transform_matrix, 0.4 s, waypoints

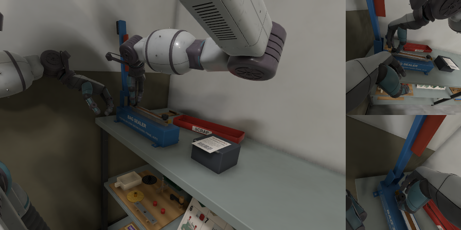R 466 315 124, 0 0 -100, 76 65 0, 34, tips 21 31 153, 34 85 154, 9 85 155. L 293 273 106, 6 -71 -70, -98 -19 11, 30, tips 21 -33 153, 30 -83 155, 6 -83 155. Base. Camera -27 -439 334, 68 68 -29, 72 -68 10
right matrix: -0.652 0.758 -0.002 0.466 0.758 0.652 0.000 0.315 0.001 -0.001 -1.000 0.124; gripper: 0.034; thumb: 0.021 0.031 0.153; index: 0.034 0.085 0.154; middle: 0.009 0.085 0.155
left matrix: 0.210 -0.976 0.061 0.293 -0.680 -0.191 -0.708 0.273 0.702 0.107 -0.704 0.106; gripper: 0.030; thumb: 0.021 -0.033 0.153; index: 0.030 -0.083 0.155; middle: 0.006 -0.083 0.155
base: 0.000 0.000 0.000

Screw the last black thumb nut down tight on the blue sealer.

right matrix: -0.651 0.759 -0.001 0.466 0.759 0.651 0.001 0.314 0.002 0.000 -1.000 0.118; gripper: 0.032; thumb: 0.021 0.033 0.153; index: 0.034 0.083 0.154; middle: 0.009 0.082 0.154
left matrix: 0.209 -0.976 0.061 0.293 -0.681 -0.191 -0.707 0.273 0.702 0.106 -0.704 0.107; gripper: 0.031; thumb: 0.022 -0.033 0.153
